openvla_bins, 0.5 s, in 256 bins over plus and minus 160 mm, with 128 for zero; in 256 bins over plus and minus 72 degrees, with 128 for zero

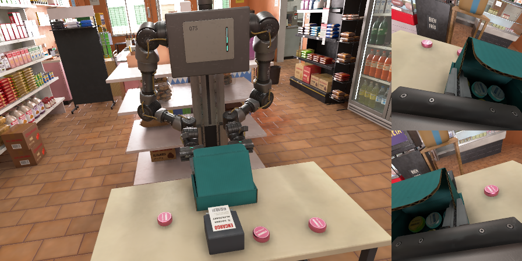R -5 169 1076, 11 70 -71, -99 13 -2, 2. L 219 142 1091, 16 69 -70, -99 10 -12, 2. Base. Camera 736, -8 -90 -42

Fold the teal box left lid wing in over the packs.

129 141 143 111 130 127 1 128 142 143 110 130 127 0 128 128 128
